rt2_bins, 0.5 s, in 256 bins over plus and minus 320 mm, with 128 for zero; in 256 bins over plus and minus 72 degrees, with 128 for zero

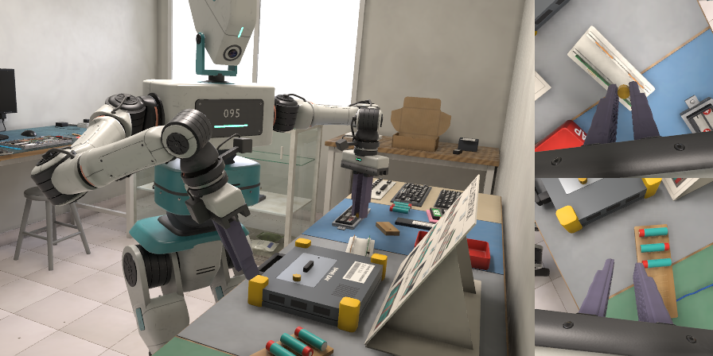R 541 -215 150, 5 42 -91, 99 -12 0, 28. L 315 325 104, 0 0 -100, -100 -2 0, 16. Base. Camera 1172 -663 492, -77 59 -23, 60 80 5

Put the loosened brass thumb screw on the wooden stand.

0 128 128 128 128 128 128 199 110 181 128 128 128 107 232 128 128 128
